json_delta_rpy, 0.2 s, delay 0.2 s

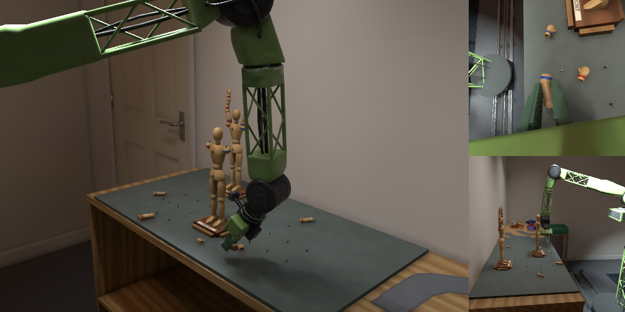R 743 21 894, -23 51 -83, 90 43 1, 16. Base. Camera 265 -1009 1487, 42 86 -28, 90 -43 1

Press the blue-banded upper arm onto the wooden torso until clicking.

{"arm": {"position": {"x": 8.2, "y": 4.1, "z": 29.6}, "rotation": {"roll": -9.3, "pitch": -4.2, "yaw": -6.8}, "grip": 0.00}}
